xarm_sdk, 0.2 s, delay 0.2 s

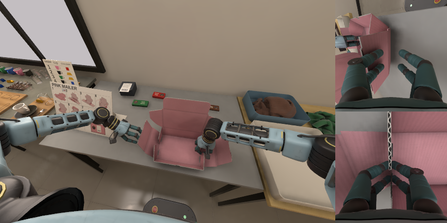R 431 -122 850, 1 0 -100, -1 100 0, 0, tips 19 -7 130, 19 5 130, -19 6 130, -19 -6 130. L 410 232 904, 0 -71 -71, -2 71 -71, 31, tips 18 24 131, 19 -24 131, -19 -24 131, -19 24 131. Base. Camera 131 16 1483, 65 12 -75, 19 -98 0
right.set_servo_cartesian([431.1, -121.9, 849.7, 179.8, 0.4, -179.4])
right.set_gripper_position(0)
right.move_thumb(18.9, -6.8, 129.6)
right.move_index(18.6, 5.3, 130.2)
right.move_middle(-18.6, 6.2, 130.4)
right.move_ring(-18.6, -5.8, 130.5)
left.set_servo_cartesian([409.6, 231.9, 904.1, -135.0, -0.7, -179.2])
left.set_gripper_position(236)
left.move_thumb(18.3, 23.6, 131.4)
left.move_index(18.6, -23.7, 130.8)
left.move_middle(-18.6, -23.8, 131.0)
left.move_ring(-18.6, 24.0, 130.9)
base.move(0.0, 0.0, 0.0)

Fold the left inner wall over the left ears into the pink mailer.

right.set_servo_cartesian([434.0, -120.7, 833.3, 179.7, 0.4, -179.3])
right.move_thumb(18.8, 4.8, 123.9)
right.move_index(18.6, -18.7, 114.2)
right.move_middle(-18.6, -18.7, 114.3)
right.move_ring(-18.6, 19.0, 114.4)
left.set_servo_cartesian([409.3, 208.7, 901.4, -135.0, -0.7, -179.2])
left.set_gripper_position(266)
left.move_thumb(18.3, 25.6, 131.4)
left.move_index(18.6, -25.7, 130.8)
left.move_middle(-18.6, -25.8, 131.0)
left.move_ring(-18.6, 25.5, 131.0)
